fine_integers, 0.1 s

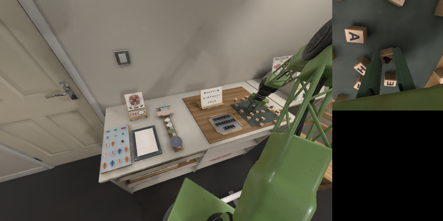R 917 -23 19, 0 0 -100, 36 93 0, 23. Base. Camera 8 236 687, 59 36 -73, 52 -85 0
91652,-2339,1887,5740,30874,15,2293,0,0,0

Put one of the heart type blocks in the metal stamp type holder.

91652,-2339,2687,5739,30871,16,16,-11,7,-1
